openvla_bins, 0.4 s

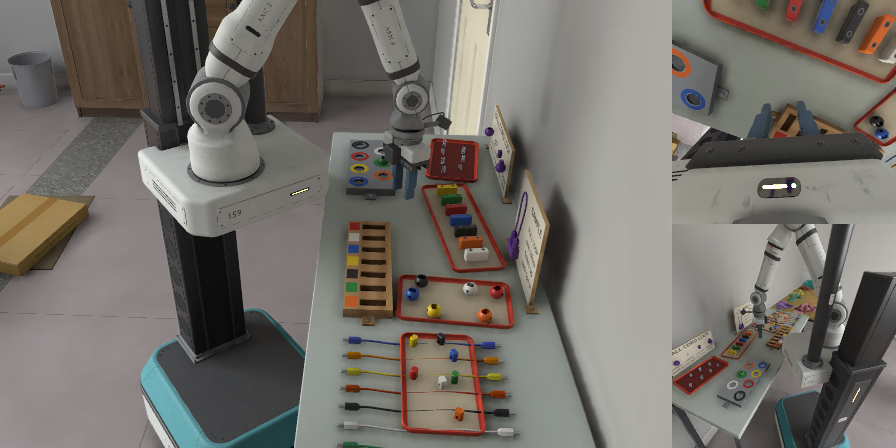R 148 -77 1462, -1 83 56, 49 49 -72, 36. Base. Camera 846, 0 -83 -56

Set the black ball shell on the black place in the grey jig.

135 170 66 129 97 108 83 128 128 128
